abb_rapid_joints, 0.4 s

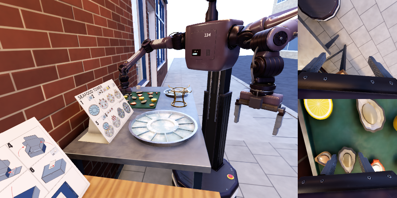R joints 76 85 -116 73 -50 10 37, 325 -616 28, 0 0 -100, -71 71 0, 54. L joints -28 111 12 117 -66 8 126, 380 388 197, 0 0 -100, 0 100 0, 110. Torso joints 786. Base. Camera 974 535 482, -59 -74 -33, -77 63 -5
T_ROB_R: MoveAbsJ [75.7,84.7,-116.1,72.7,-50.3,10.0,36.8], vmax, fine, tool0;
T_ROB_R: g_MoveTo 53.5;
T_ROB_L: MoveAbsJ [-28.3,110.9,11.7,117.1,-65.6,8.3,126.1], vmax, fine, tool0;
T_ROB_L: g_MoveTo 110.0;
Set_torso [785.7];
Set_base [0.0,0.0,0.0];

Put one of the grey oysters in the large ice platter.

T_ROB_R: MoveAbsJ [75.7,84.8,-116.1,72.8,-50.4,9.9,36.8], vmax, fine, tool0;
T_ROB_R: g_MoveTo 36.6;
Set_base [0.1,0.1,0.0];
